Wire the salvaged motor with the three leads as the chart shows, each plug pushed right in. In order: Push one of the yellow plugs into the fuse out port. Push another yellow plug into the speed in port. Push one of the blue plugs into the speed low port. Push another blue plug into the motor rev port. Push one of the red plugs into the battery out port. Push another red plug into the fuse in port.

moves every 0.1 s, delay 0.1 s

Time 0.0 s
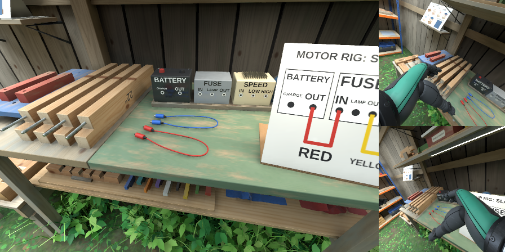C536 R555493289416553510497478598096t515488623i521606624m504606625r487607622l472604602e628543222 L419504298551559563576502436096t515512623i521394624m504394625r487393622l472396602e372545221 E502516

hold
E490500
E465499
E433498
E409497
E403497
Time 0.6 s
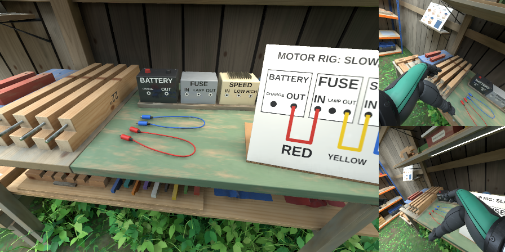C535 R545493296415553497483478596096t515488623i521606624m504606625r487607622l472604602e627544240 L409504285541559569585502448096t515512623i521394624m504394625r487393622l472396602e374545202 E493516

E420498
hold
hold
hold
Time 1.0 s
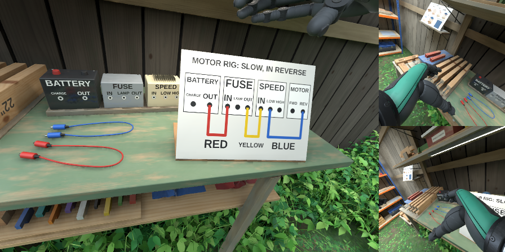C533 R521494306420553472455478587096t515488623i521606624m504606625r487607622l472604602e616544277 L395505255519559579597502475096t515512623i521394624m504394625r487393622l472396602e386546165 E474516

hold
hold
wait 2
R500498499 L500498499
R501491498e500494500 L501491498e500494501
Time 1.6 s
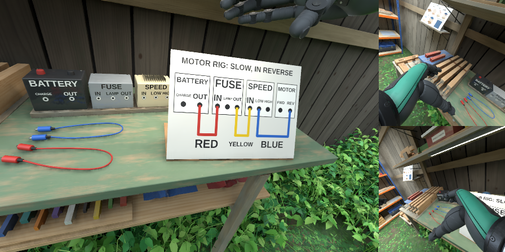C533 R520494306420553471454478586096t515488623i521606624m504606625r487607622l472604602e616544279 L395505253517559579597502477096t515512623i521394624m504394625r487393622l472396602e387546164 E474516

R502482497501500500500e499486498 L501482497501500500500e501486500
R502474496e500477496 L502474496e502478498
R501471496e502470494 L502472497e502473497
R500470499e504467493 L500471499e502470496
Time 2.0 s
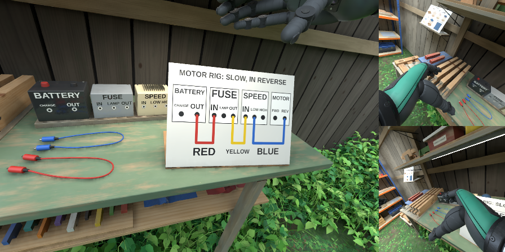C531 R519495309420553471454477586096t515488623i521606624m504606625r487607622l472604602e614546282 L394506255517558579597503477096t515512623i521394624m504394625r487393622l472396602e386548166 E474516

R499474501e503470493 L499474501e502472496
R499479502e501476495 L499479501e503477496
R499480501e500479496 L499480501e503479497
R499479501e499479497 L499480502e503478498
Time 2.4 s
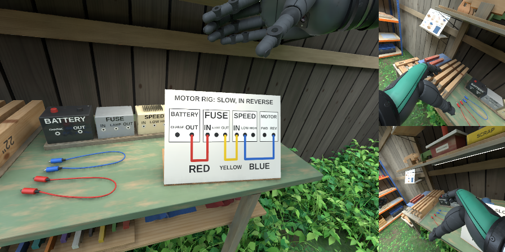C528 R516498315421553470453477585096t515488623i521606624m504606625r487607622l472604602e612547286 L391508260517558579597503478096t515512623i521394624m504394625r487393622l472396602e385550170 E474516

R499483502e498483498 L499483502e503482500
R499490503e497490499 L499491502499500500500e502490503
R498498503499500500500e497498501 L499499502e501499504
R499502502 Le500501503
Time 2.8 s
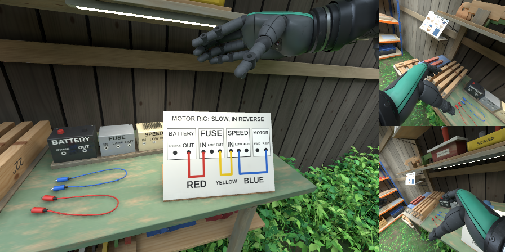C525 R512503322421553470453477585096t515488623i521606624m504606625r487607622l472604602e608553292 L388515266517559579597502478096t515512623i521394624m504394625r487393622l472396602e384556176 E474516

R500501501
hold
hold
hold
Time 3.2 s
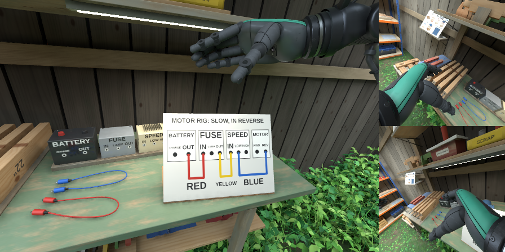C525 R512504322421553469452478585096t515488623i521606624m504606625r487607622l472604602e608553291 L387515267517559579598502478096t515512623i521394624m504394625r487393622l472396602e384556176 E474516

B499498500
B499495501
B499491502
B498488503
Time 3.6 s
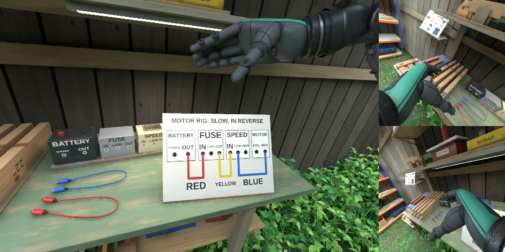C525 R512504322421553470452478585096t515488623i521606624m504606625r487607622l472604602e608553292 L387515267517559579598502478096t515512623i521394624m504394625r487393622l472396602e385556176 E474516

B497485503
B497482503
B497479504
B496476505
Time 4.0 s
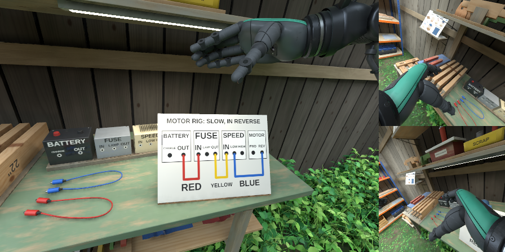C525 R512504322421553470452478585096t515488623i521606624m504606625r487607622l472604602e609553292 L387515267517559579598502478096t515512623i521394624m504394625r487393622l472396602e385556176 E474516

L501499501 B496473506
B495470506
B495467506
B494465507
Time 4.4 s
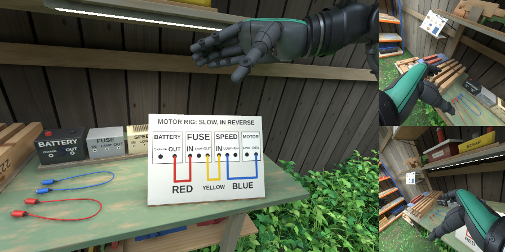C525 R512504322421553470453478585096t515488623i521606624m504606625r487607622l472604602e608553292 L387515267517559579598502478096t515512623i521394624m504394625r487393622l472396602e384556176 E474516

B494462508
B493459508
B493456509
B493455509
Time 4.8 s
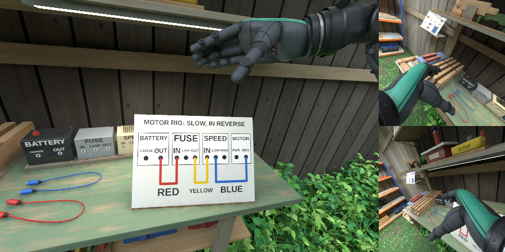C525 R512504322421553470452478585096t515488623i521606624m504606625r487607622l472604602e610553293 L387515267517559579598502478096t515512623i521394624m504394625r487393622l472396602e387556176 E474516

B492452510
B492450510
B492448510
B492447510
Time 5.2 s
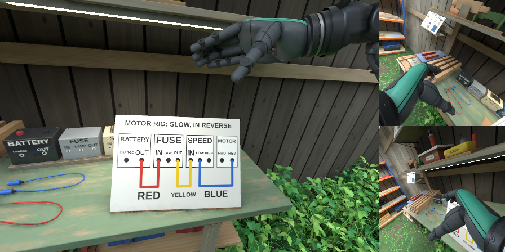C525 R512504322421553470452478585096t515488623i521606624m504606625r487607622l472604602e610553293 L387515267516559579598502478096t515512623i521394624m504394625r487393622l472396602e387556176 E474516

B491445511
B491443512
B490441512
B490440512
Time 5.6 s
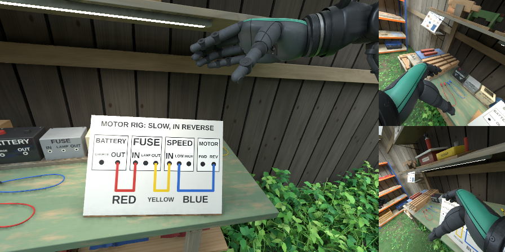C525 R512504322421553470453478585096t515488623i521606624m504606625r487607622l472604602e608553292 L387515267517559579598502478096t515512623i521394624m504394625r487393622l472396602e384556176 E474516

B490440512
B491439512
B490438512
B490437513
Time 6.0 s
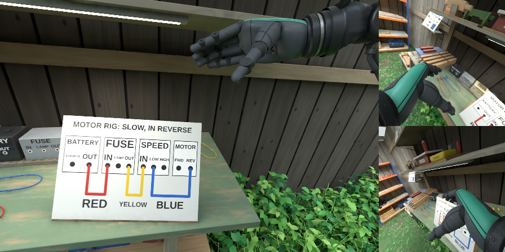C525 R512504322421553470453478585096t515488623i521606624m504606625r487607622l472604602e611553293 L387515267516559579598502478096t515512623i521394624m504394625r487393622l472396602e387556176 E474516

B490436513
B490436513
B490436513
B490436513
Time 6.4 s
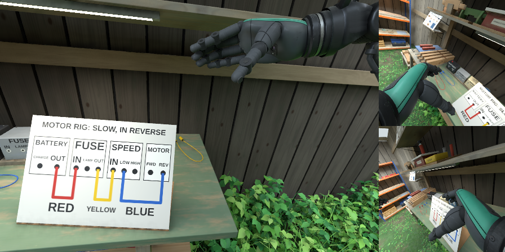C525 R512504322421553470453478585096t515488623i521606624m504606625r487607622l472604602e610553293 L387515267516559579598502478096t515512623i521394624m504394625r487393622l472396602e387556176 E474516

B490436512
B490437512
B490438513
B490438513
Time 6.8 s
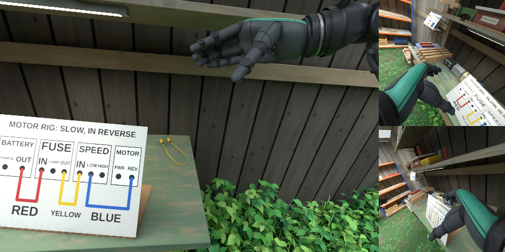C525 R512504322421553470453478585096t515488623i521606624m504606625r487607622l472604602e610553293 L387515267516559579598502478096t515512623i521394624m504394625r487393622l472396602e387556176 E474516

B490439512
B491440512
B491441512
B491442512
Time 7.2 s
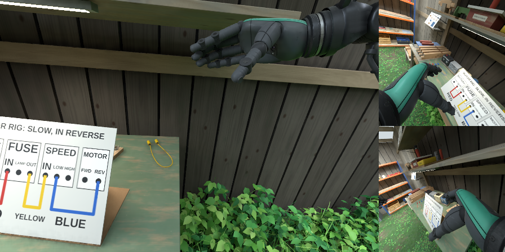C525 R512504322421553470453478585096t515488623i521606624m504606625r487607622l472604602e607553292 L387515267516559579598502478096t515512623i521394624m504394625r487393622l472396602e384556176 E474516

B491444511
B491445511
B491447510
B492449510
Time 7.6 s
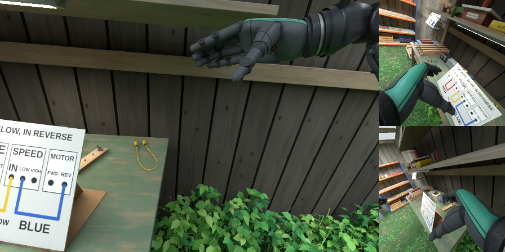C525 R512504322421553470453478585096t515488623i521606624m504606625r487607622l472604602e608553292 L387515267516559579598502478096t515512623i521394624m504394625r487393622l472396602e384556176 E474516

B493451510
B493453510
B493456509
B493458508
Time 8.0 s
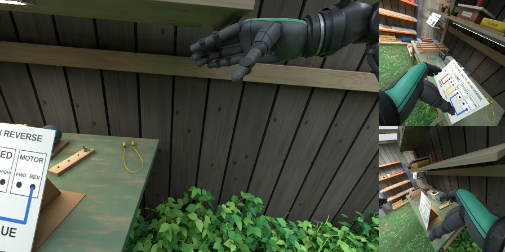C525 R512504322421553470453478585096t515488623i521606624m504606625r487607622l472604602e609553292 L387515267516559579598502478096t515512623i521394624m504394625r487393622l472396602e386556176 E474516

B493460508
B494463507
B494466507
B495469506
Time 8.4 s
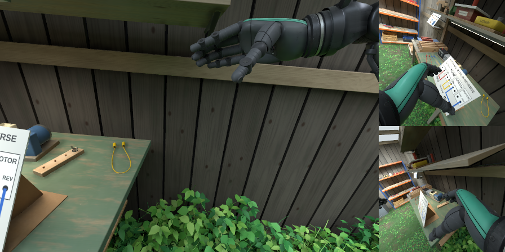C525 R512504322421553470453478585096t515488623i521606624m504606625r487607622l472604602e607553292 L387515267516559579598502478096t515512623i521394624m504394625r487393622l472396602e383556176 E474516

B495471506
B496474505
B496477505
B497481504
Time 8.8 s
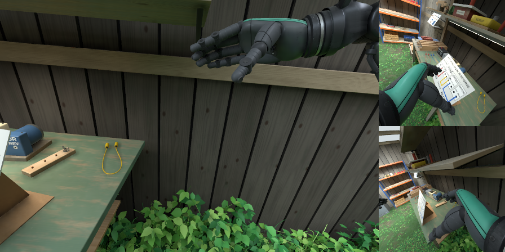C525 R512504322421553470453478585096t515488623i521606624m504606625r487607622l472604602e608553292 L387515267516559579598502478096t515512623i521394624m504394625r487393622l472396602e385556176 E474516

B497483503
B498486502
B498490502
B499494502
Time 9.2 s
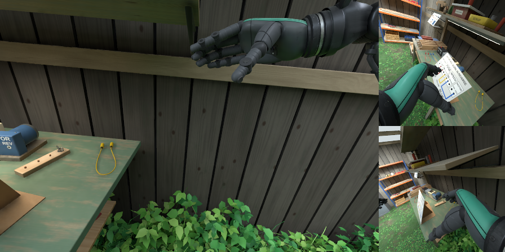C525 R512504322421553470453478585096t515488623i521606624m504606625r487607622l472604602e608553292 L387515267516559579598502478096t515512623i521394624m504394625r487393622l472396602e384556176 E474516

B499496501
hold
hold
hold
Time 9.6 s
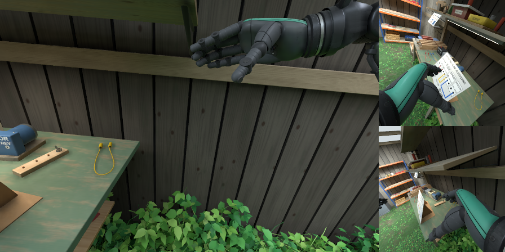C525 R512504322421553470453478585096t515488623i521606624m504606625r487607622l472604602e608553292 L387515267516559579598502478096t515512623i521394624m504394625r487393622l472396602e384556176 E474516

E509502
E533509
E565519
E592527
E600530
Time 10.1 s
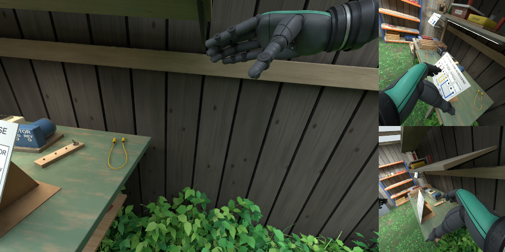C528 R526502319417553482466478591096t515488623i521606624m504606625r487607622l472604602e616551275 L395514283528559576593502464096t515512623i521394624m504394625r487393622l472396602e378554194 E482518

E587526
E556516
hold
hold
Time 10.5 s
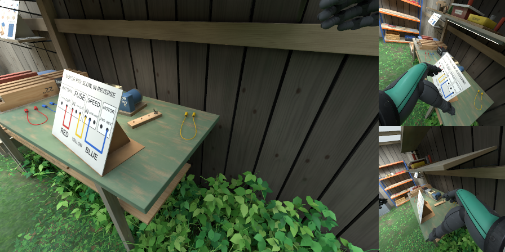C534 R555500307416553509496478597096t515488623i521606624m504606625r487607622l472604602e626549237 L418511314550559563577502436096t515512623i521394624m504394625r487393622l472396602e374552234 E501524

hold
hold
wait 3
Li499500500m500508500r500503501
Li497500500m500530494r500525500l501510505
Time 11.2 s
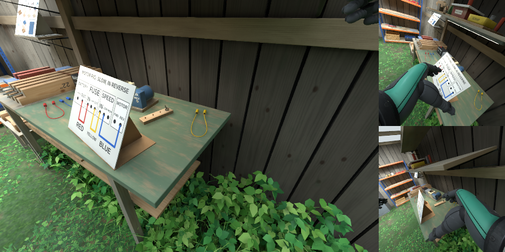C534 R557500305416553512500478598096t515488623i521606624m504606625r487607622l472604602e626549232 L422511317553559561575502434096t515512623i521394624m504394625r487393622l472396602e374552239 E503524

Li495500500m501553474r501555484l504540505
Li495500500m502550454r502558458l507562483
Lm502528458r502536448l506551456
Lr501511463l503523457
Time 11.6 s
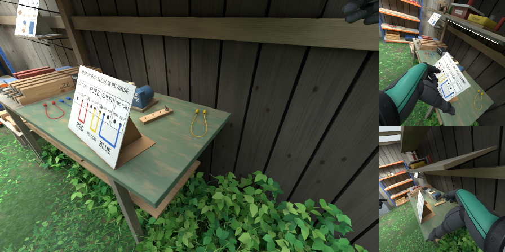C534 R557500305416553512500478598096t515488623i521606624m504606625r487607622l472604602e626549232 L422511317553559561575502434072t515512623i515395624m506455582r489459582l478459586e374552239 E503524

Ll500501475
Lm500501498l500499494
Ll501500498
Ll501500498
Ri499500500m500490500r500497501
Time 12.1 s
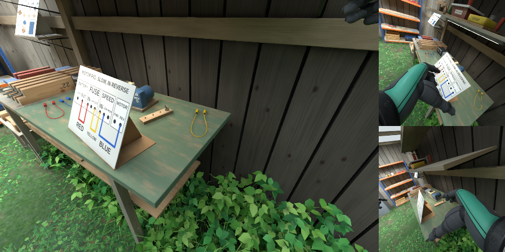C534 R557500305416553512500478598096t515488623i521606624m504606625r487607622l472604602e626549232 L422511317553559561575502434072t515512623i515395624m506457575r490460567l479462562e374552239 E503524

Ri497500500m500466493r500476499l501488505
Ri495500500m501445471r501442481l504457504 Ll500500499
Ri495500500m502452457r502441455l507438480
Rm502475462r502464451l505452456
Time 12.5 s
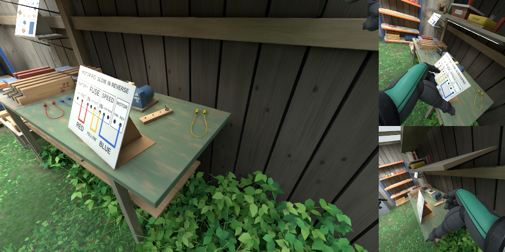C534 R557500305416553512500478598074t515488623i516605624m505551598r488549601l476559604e627549232 L422511317553559561575502434071t515512623i515395624m506457574r490460567l479461560e374552239 E503524

Rm501493481r501490469l502480458
Rm500498493l500499477
Rm500500495r501500498l500501493
Rm500500496r501501495l501500497
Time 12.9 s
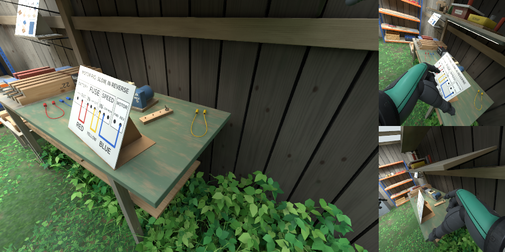C534 R557500305416553512500478598071t515488623i515605624m506543577r490539570l478539561e627549232 L422511317553559561575502434071t515512623i515395624m506457574r490460567l479461560e374552239 E503524

hold
L501501500500501501500
L502502501499503502500
L504505503498505505500
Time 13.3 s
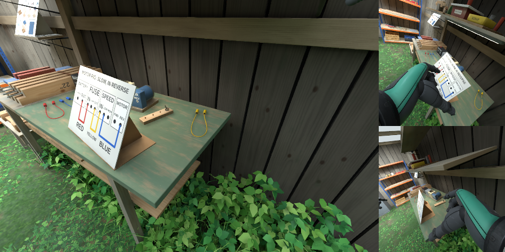C534 R557500305416553512500478598071t515488623i515605624m506544574r490540566l479539560e626549232 L422511317553560560573503432071t515512623i515395624m506457574r490460567l479461560e375552239 E503524

L506508505498508507500e501502503
L509511506498511509500e502505505
L511513507497515512500e502506507
L513516508497518514500e502505506
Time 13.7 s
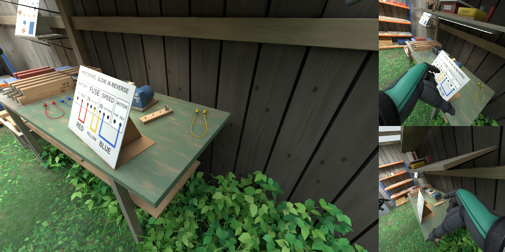C534 R557500305416553512500478598071t515488623i515605624m506544574r490540566l479539560e627549232 L425515319553567552564508424071t515512623i515395624m506457574r490460567l479461560e375552240 E503524

L514518509498520515500e503505507
L516520509498522517500e503505508
L518522510499525518500e504505510
L519523510501527519500e504505509
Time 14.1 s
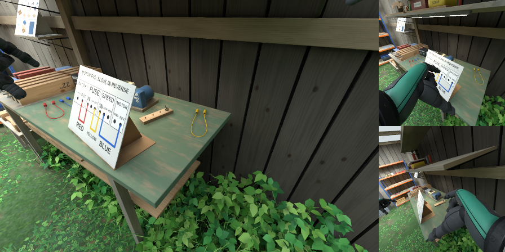C534 R557500305416553512500478598071t515488623i515605624m506544574r490540566l479539560e627549232 L431524322548581534535517408071t515512623i515395624m506457574r490460567l479461560e376554243 E503524

L520525510502529520500e505506511
L521525510504531520500
L522525510505533519500
L523526510507534519500
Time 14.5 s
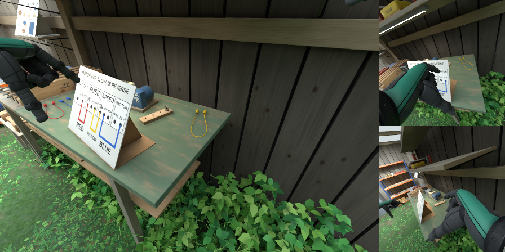C534 R557500305416553512500478598071t515488623i515605624m506544574r490540566l479539560e626549232 L439535325534592519488524404071t515512623i515395624m506457574r490460567l479461560e378555247 E503524

L523526511509534519500e506505513
L524526511511534517500e505503511
L524526511513534516500e506502511
L524525511514533515500e506502511
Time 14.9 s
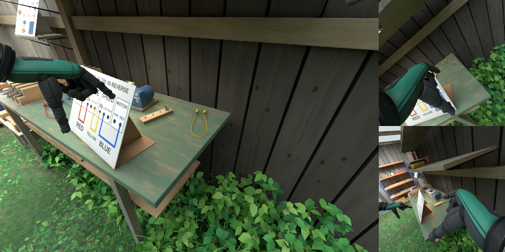C534 R557500305416553512500478598071t515488623i515605624m506544574r490540566l479539560e626549232 L448545329517597519438526425071t515512623i515395624m506457574r490460567l479461560e380557253 E503524

L524524511515532514500e506501511
L524523510515531512500e506501511
L523522510515530511500e506500511
L522521510516528510500e506500510
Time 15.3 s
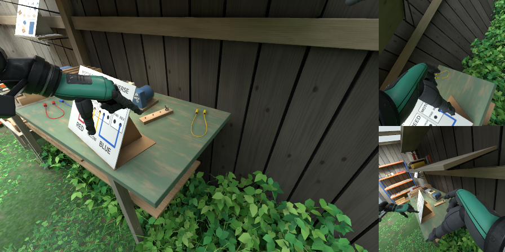C534 R557500305416553512500478598071t515488623i515605624m506544574r490540566l479539560e626549232 L458555334510594533408521466071t515512623i515395624m506457574r490460567l479461560e383558258 E503524

L521520509516525509500e505500509
L519518508515523507500e505499508
L517517507514521506500e504499507
L516514506513519505500e504498507
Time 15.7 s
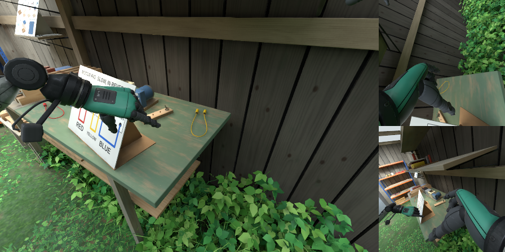C534 R557500305416553512500478598071t515488623i515605624m506544574r490540566l479539560e626549232 L468564339514585550401511509071t515512623i515395624m506457574r490460567l479461560e386557263 E503524

L514514505511516505500e504499506
L512511504510513504500e504499505
L510509503508511503500e503499504
L507507502506508502500e502499503
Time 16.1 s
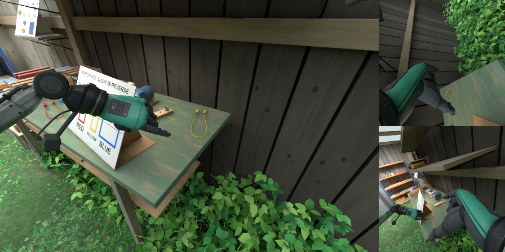C534 R557500305416553512500478598071t515488623i515605624m506544574r490540566l479539560e626549232 L473569341519579558404503528071t515512623i515395624m506457574r490460567l479461560e387557265 E503524

L505504502504505501500e501499502
L503502501502503501500
L501500500
hold
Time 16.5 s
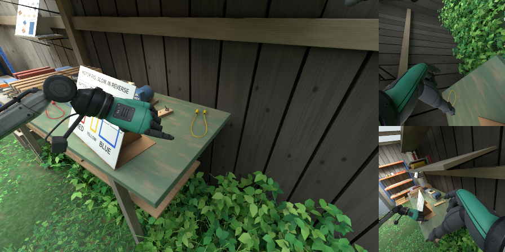C534 R557500305416553512500478598071t515488623i515605624m506544574r490540566l479539560e626549232 L475570342522577560406500534071t515512623i515395624m506457574r490460567l479461560e388557266 E503524

hold
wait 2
R499500500500500501500
R494499499498498504500
R486497498496495509500e500501501
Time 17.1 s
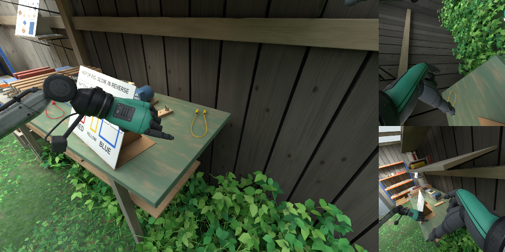C534 R556500305415551510499479598071t515488623i515605624m506544574r490540566l479539560e626549233 L475570342522577560406500534071t515512623i515395624m506457574r490460567l479461560e388557266 E503524

R478495498492492516500e499502503
R472493497488490522500e498504506
R468489496483487529500e497506508
R468486497478486535500e497507507
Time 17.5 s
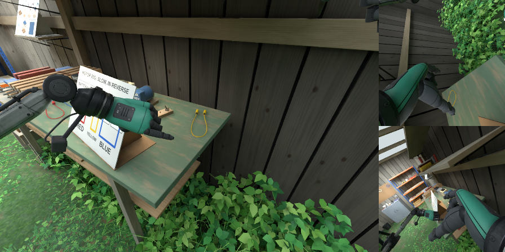C534 R545496303403524491489493599071t515488623i515605624m506544574r490540566l479539560e626550235 L475570342522577560406500534071t515512623i515395624m506457574r490460567l479461560e388557266 E503524

R471482501471485540500e496508509
R476481508464485545500e496509509
R483484519456486548500e495510511
R491492532448487549500e494510511
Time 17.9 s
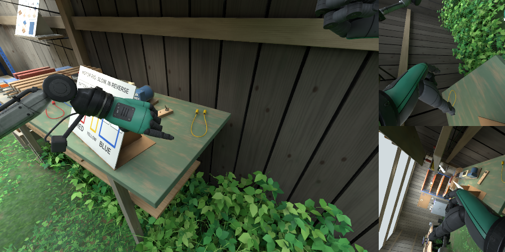C534 R536487304409465476467521592071t515488623i515605624m506544574r490540566l479539560e624553238 L475570342522577560406500534071t515512623i515395624m506457574r490460567l479461560e388557266 E503524

R498505547441487550500e494511511
R501525559434489550500e493510511
R500551566429491548500
R495576564426493544500
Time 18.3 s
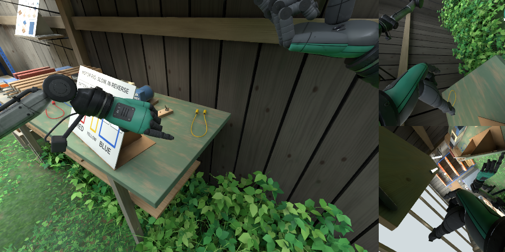C534 R537494331466412534423547543071t515488623i515605624m506544574r490540566l479539560e621559244 L475570342522577560406500534071t515512623i515395624m506457574r490460567l479461560e388557266 E503524

R488599554425496540500
R482615536425499534500e493507510
R477623514427502528500e493508510
R475622493431504522500e493506509
